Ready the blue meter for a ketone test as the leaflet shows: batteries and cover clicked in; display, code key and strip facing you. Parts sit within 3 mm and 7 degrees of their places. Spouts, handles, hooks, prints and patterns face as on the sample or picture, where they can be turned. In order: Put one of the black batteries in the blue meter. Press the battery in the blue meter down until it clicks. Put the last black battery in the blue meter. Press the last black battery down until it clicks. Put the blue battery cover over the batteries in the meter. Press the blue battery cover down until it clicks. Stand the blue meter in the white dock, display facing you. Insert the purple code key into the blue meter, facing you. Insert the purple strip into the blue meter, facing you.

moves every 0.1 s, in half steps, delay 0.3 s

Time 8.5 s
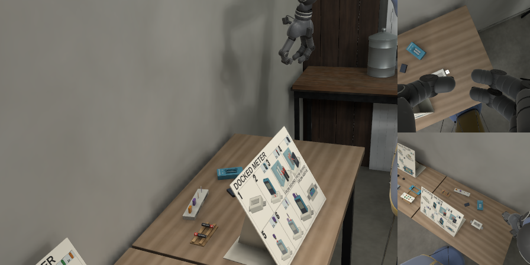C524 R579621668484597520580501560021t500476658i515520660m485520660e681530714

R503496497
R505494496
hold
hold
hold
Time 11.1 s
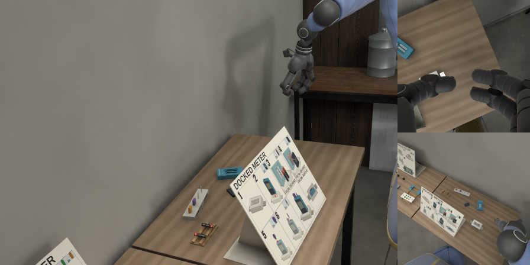C524 R579654668484596521580500560021t500477659i515521660m485521660e680561714

R503540498e502546506
R502536496e502544506
R500536497e501544504
R500538497e501546504
R500538497e502548506
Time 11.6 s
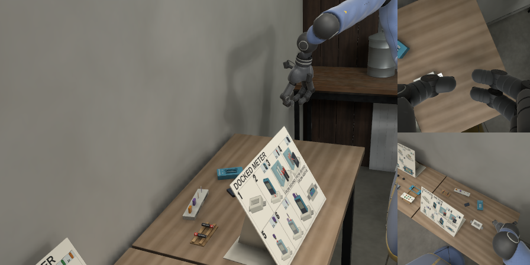C524 R579665668484596521580500560021t500477659i515521660m485521660e680572714

R502538496e502548506
R503540498e502548506
R502538499e501546504
R500536497e501544504
R500536497e501544504
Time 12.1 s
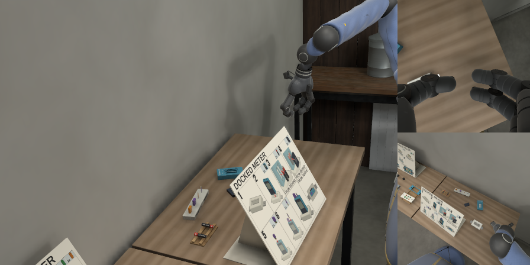C524 R579676668484596521580500560021t500477659i515521660m485521660e680584714

R500536497e502544503
R500530497e504542502
R502522496e506536501
R502512496e504524502
hold
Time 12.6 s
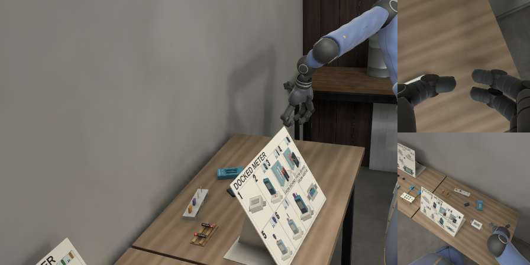C524 R579687668484596521580500560021t500477659i515521660m485521660e680594714

hold
hold
R502500499
hold
B500501500
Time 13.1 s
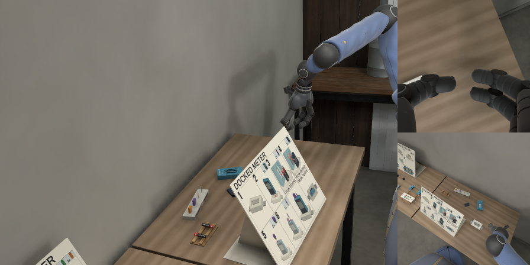C524 R579690668484596521580500560021t500477659i515521660m485521660e681599713

B500509500
B501524500
B502538500
B502543500
B501538500
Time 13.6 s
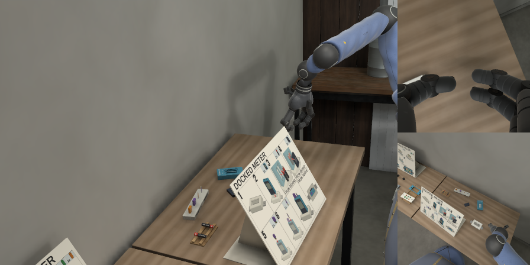C524 R579690667484597520580501560021t500477659i515521660m485521660e680599712

B500524500
hold
hold
hold
hold
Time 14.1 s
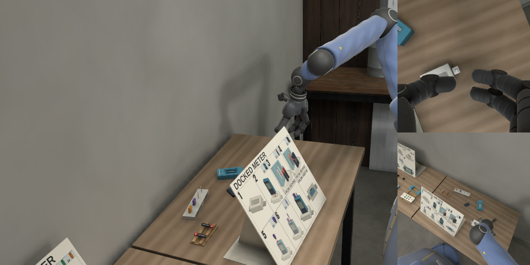C524 R571690649484596521580500560021t500477659i515521660m485521660e673599696

hold
hold
hold
R482496484
R460492463
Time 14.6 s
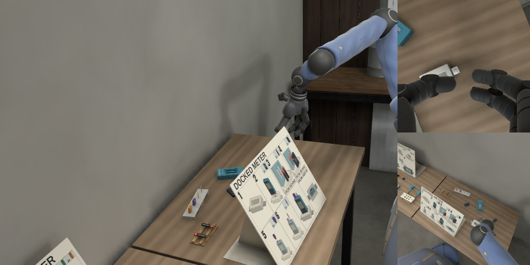C524 R571690650484596521580500560021t500477659i515521660m485521660e672599695

R439494443500496497500
R432494434499492496500e423474454
R427496428498490494500e429460434
R427498425498488494500e435456422
R429500424498488494500e428470429
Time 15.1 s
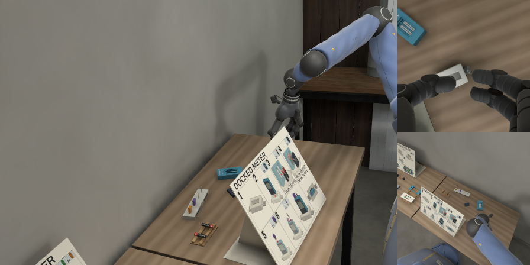C524 R561689642485597521579499562021t500477659i515521660m485521660e663595690

R430502423496490495500e421486443
R430504423497490497500
R431506420497490497500
R432506419496488495500
R432508419498488494500e420504438
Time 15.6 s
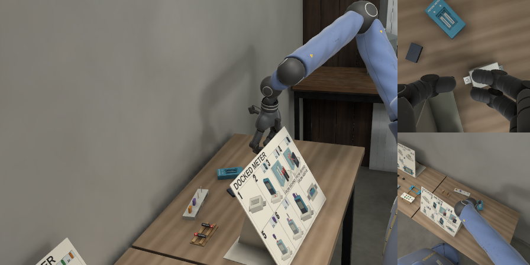C524 R542690622490598518572495569021t500477659i515521660m485521660e642586670

R433508420498490494500e425504435
R434510417498490497500e426510436
R435512419498488497500e427514438
R435514419496488495500e428518435
R437514418496490495500e431520433
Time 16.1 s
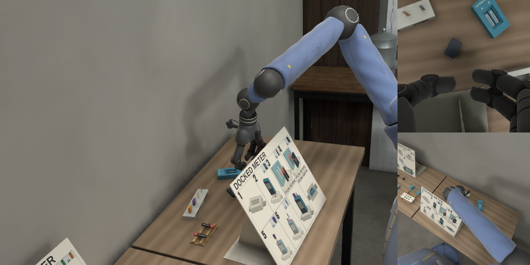C524 R523692601494599515565492576021t500477659i515521660m485521660e620586652

R438516416496490495500e432522431
R438518416496490495500e434526427
R440520415498490497500
R441522417498490497500
R444524417496488495500
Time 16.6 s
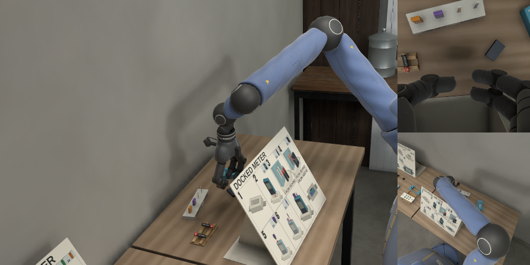C524 R506697579498599512556491582021t500477659i515521660m485521660e601590633

R447530417495488497500
R447534417496490498500
R452538421498492497500e441554432
R460540424498492497500
R472538440
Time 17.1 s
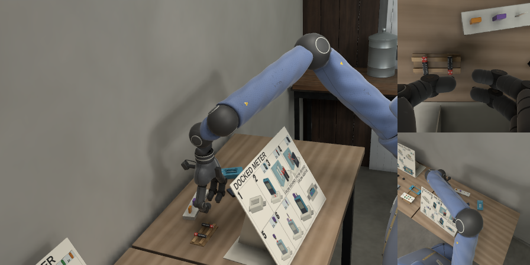C524 R490704557502600509547491588021t500477659i515521660m485521660e585598611

R485530458498498501500
R495514478
R501502494
hold
hold
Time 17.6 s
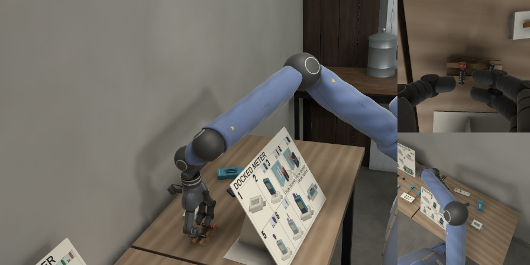C524 R481714541504600508543491590021t500477659i515521660m485521660e573609595

R500510503500502500500
R499522506500504500500
R499524506500504500500
R500518503
R503514500
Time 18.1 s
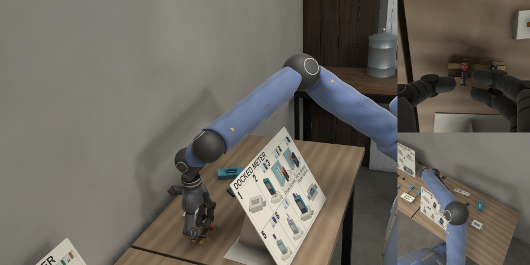C524 R481716541504600508543491590021t500477659i515521660m485521660e573610595

R503512500
R502508499
hold
hold
hold
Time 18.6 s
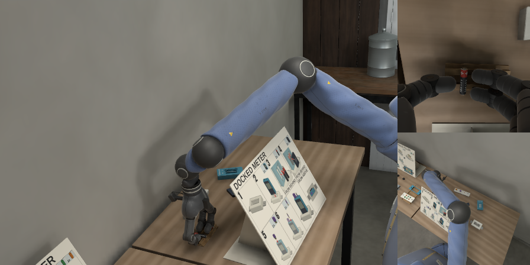C524 R481721542504600508545491589021t500477659i515521660m485521660e570613598

Rt500505500i500495500m500495500
hold
Rt500505500
Rt500504500i500495500m500495500
Ri500495500m500495500
Rt500503500
Rt500504500i500495500m500495500
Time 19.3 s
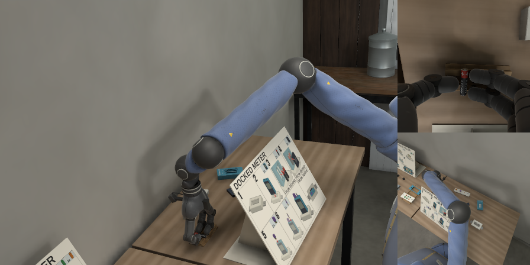C524 R481721542504600508545491589013t500482659i515517660m485517660e570613598

Rt500501500i500495500m500495500
Rt500500499i500499500m500499500
Rt500502498i500499499m500499499
Rt500504497i500498498m500498498
Rt500505497
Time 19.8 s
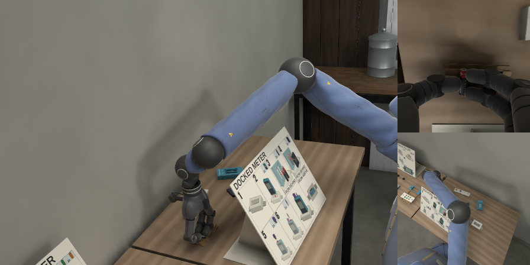C524 R481721542504600508545491589004t500485659i515511660m485512660e570613598

R503490500t500505498i500496498m500496498
R503478500i500497499m500497499
R502470499t500503499i500498499m500498499
R502468499
R500474500
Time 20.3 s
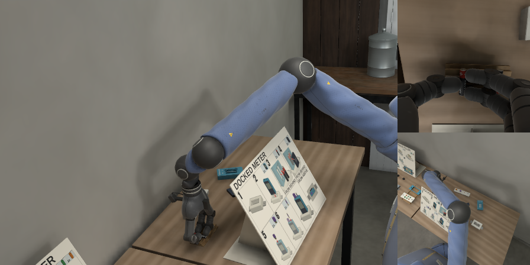C524 R481721542504600508545491589003t500485658i515511660m485511660e570613597

R500486500
hold
R502498499
hold
R507492512
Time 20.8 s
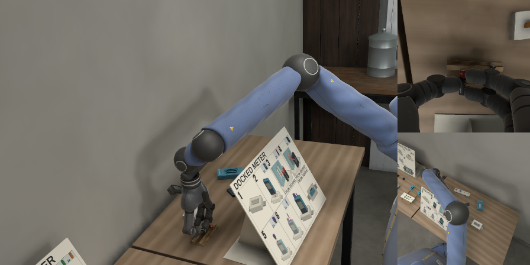C524 R481715542504600508545491589003t500485658i515511660m485511660e573610596

R513486536500498500500
R521480565498494501500
R529480587497488500500
R532480600497486500500
R533484605497484500500
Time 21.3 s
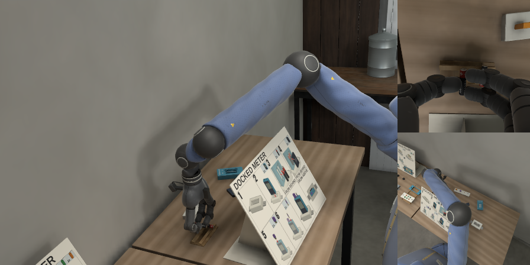C524 R482713547504600508544491590003t500485658i515511660m485511660e574609599

R533488605497484500500
R533490605497484500500
R532490605497484500500
R532492605497484500500
R531496603497484500500
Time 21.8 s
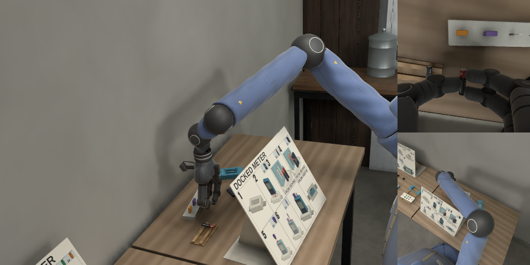C524 R490710574502600505531494595003t500485658i515511660m485511660e584601623

R531498603499484498500
R533498602500484500500e547490559
R533500602498484501500e550492560
R534502603497484500500e541508577
R533504605497484500500e531526590
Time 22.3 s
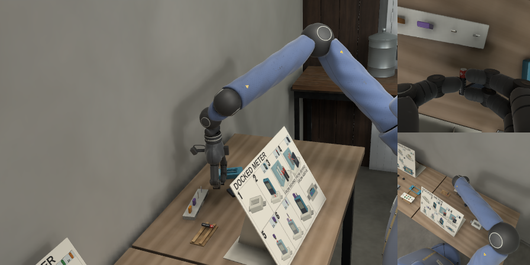C524 R499709603502600502516497599003t500485658i515511660m485511660e597597645

R530510602498484501500e528540598
R531514596500484500500e529536582
R528514583500488500500
R522514562500492500500
R513510538
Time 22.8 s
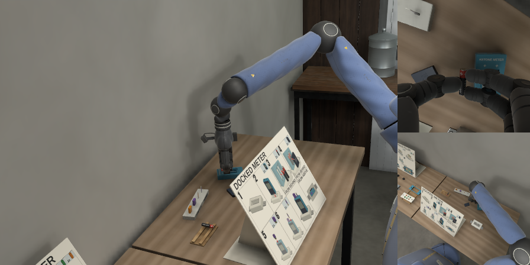C524 R507711631500600500501500600003t500485658i515511660m485511660e609601668

R505504516
hold
hold
hold
Rt500502499i500496498m500497498
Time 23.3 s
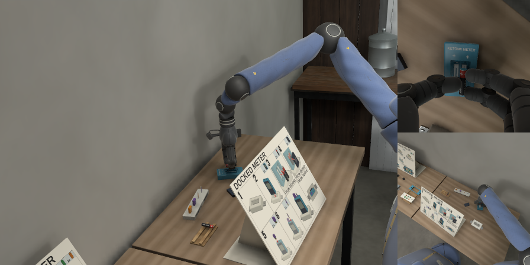C524 R511714644500600499495501600003t500485658i515511660m485511660e615604678

R500496497
R499496496t500503499m500496498
hold
Rt500505498i500496498m500496498
hold
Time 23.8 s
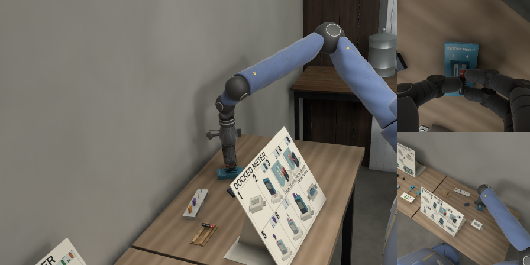C524 R511714644500600499496501600003t500485659i515511660m485511660e615604678

hold
R499506498502502499500
R500516500503504500500
R500518500
R502514499
R500506497
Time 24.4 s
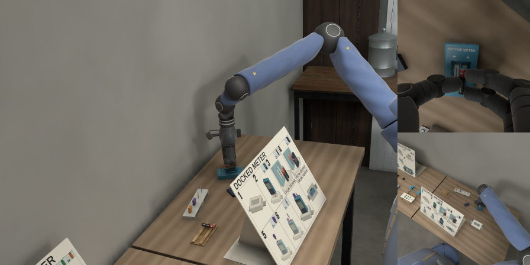C524 R511715644500600500496500600003t500485659i515511660m485511660e614604677

hold
R500498497
hold
hold
hold
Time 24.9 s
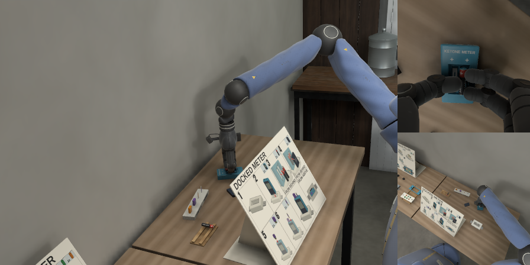C524 R510718644500600501497499600003t500485659i515511660m485511660e613606678

Rt500502499i500498499m500498499
Rt500501500i500499500m500499500
Rt500498500i500502500m500502500
Rt500497500i500503500m500503500
Rt500495500i500505500m500505500
Ri500506500m500506500
hold
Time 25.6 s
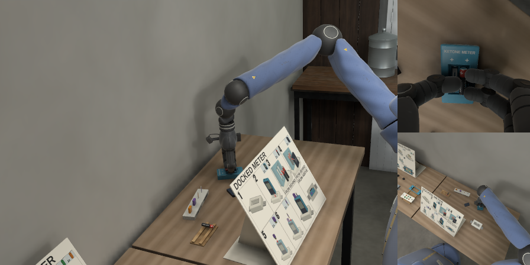C524 R510718644500600501497499600004t500484659i515511660m485511660e613606678

Rt500499499
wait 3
R500494497
hold
hold
R502496499
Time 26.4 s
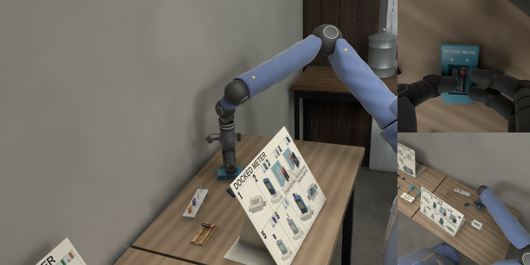C524 R510718644500600501497499600015t500480658i515518660m485518660e613606678

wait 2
Rt500506500i500495500m500495500
hold
Ri500495500
Rt500504500i500495500m500495500
Rt500503500i500495500m500495500
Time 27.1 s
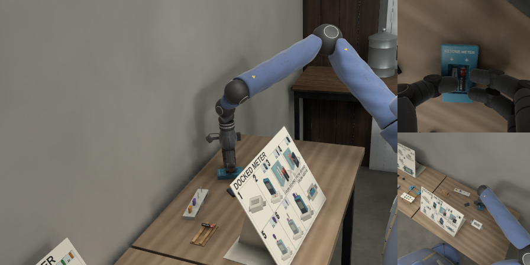C524 R510718644500600501497499600011t500482658i515516660m485516660e613606678

Rt500503500i500495500
Rt500504500i500496500m500496500
Rt500504500m500497500
R502502496t500503498i500497499m500497499
R503510495499500498500t500508495i500492496m500493496
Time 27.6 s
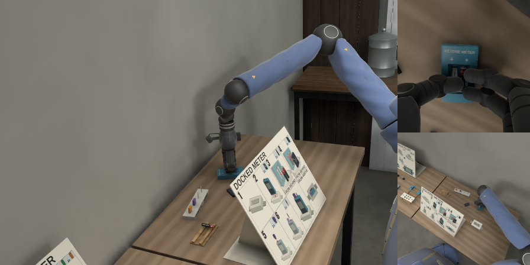C524 R510718644500600501497499600000t500488659i515509660m485509660e613606678

R503516495t500513491i500488493m500488493
R502518496t500514491i500488493m500488493e491522517
R500524497e488530523
R502532499500498500500t500511494m500491496e484536525
R502534499t500510495e485534522
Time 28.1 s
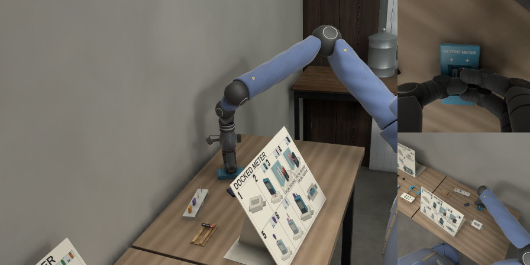C524 R511720644500600500497500600000t500494655i515504657m485504657e613607679

R502534499i500491497
hold
hold
hold
R502512499t500508498i500494499m500494499
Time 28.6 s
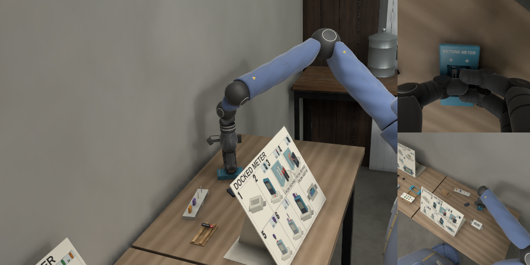C524 R510720644499600500497500600000t500495653i515503655m485503655e612611683

R502490496t500498501i500503502m500503502
R499470486t500487505i500514504m500514504
R495454471500502500500t500483505i500517503m500517503
R489452445500506500500
R483466421502512499500t500492501i500508501
R476478406502514499500
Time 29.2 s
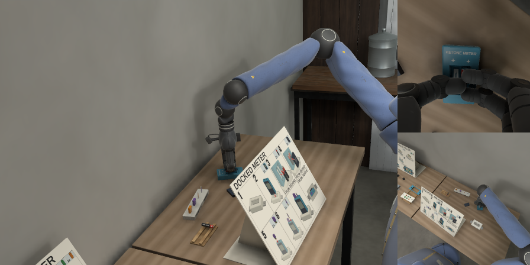C524 R510717642500600499497501600000t500489656i515509658m485510658e612610681

R474482400500514500500e455494447
R474486400501516502500
R475486402501516502500
R475490402498516501500
R474492400498516501500
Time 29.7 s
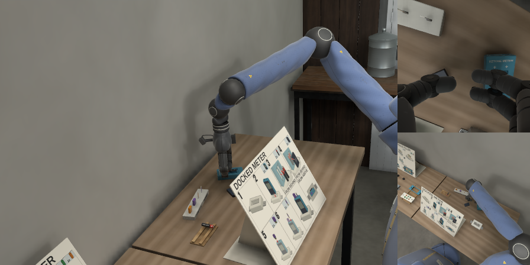C524 R504710620501600500508500600021t500477659i515521660m485521660e604606669

R474496400500516500500
R476498399500516500500e460494427
R476498399498516501500e469486420
R477498401498514501500e466498425
R475504402498514501500
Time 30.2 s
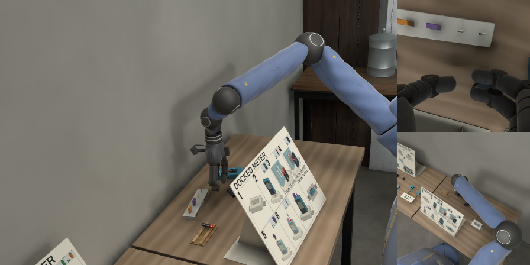C524 R497708594501600500523500597021t500477659i515521660m485521660e592606654

R474508403500516503500
R476512406501516502500
R480514411500514500500
R484516428498508501500
R488516450498504501500
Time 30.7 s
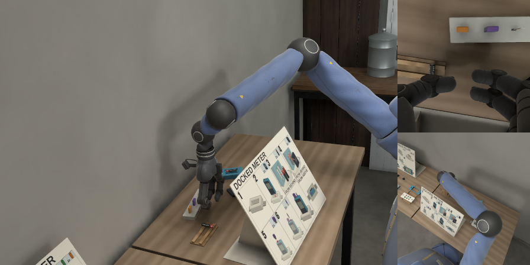C524 R490709568500600500537500593021t500477659i515521660m485521660e582606633

R494508474
hold
hold
hold
hold
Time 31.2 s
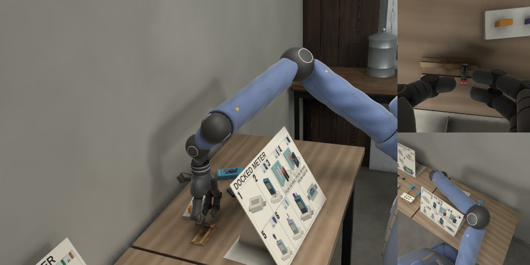C524 R487713554500600500543500590021t500477659i515521660m485521660e575611622

hold
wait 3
R502514499501504502500
R503530498503506500500
R503530498
R502522499500502500500
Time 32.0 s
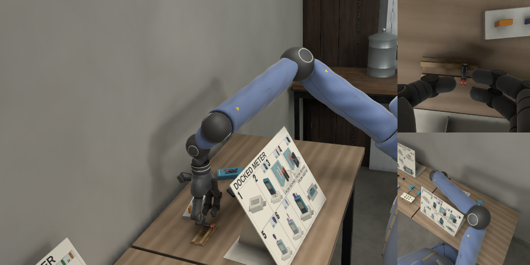C524 R487713554500600500543500590021t500477659i515521660m485521660e575611622

R502516499
R502514499
R502508499
hold
hold
